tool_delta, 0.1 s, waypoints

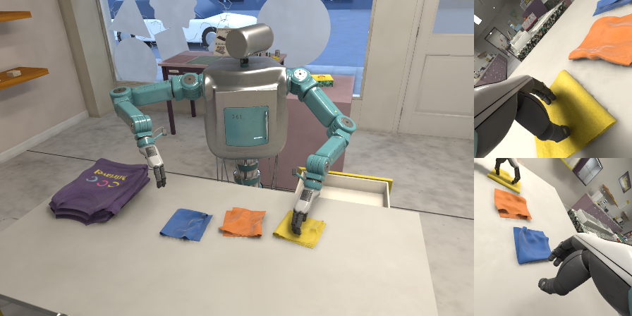R -320 682 1090, 0 100 0, 44 0 -90, 40, tips 15 19 124, 22 74 125, 4 74 125. L 196 802 954, 0 100 -1, 49 1 87, 60, tips 15 -9 124, 21 -84 125, 4 -84 125. Base. Camera 1618, -2 48 88, 100 4 0

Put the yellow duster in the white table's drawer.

R500500500500500499501t500500500i500500500m500498500 L499525500500500500501t500501501i500499501m500501500 B500500500
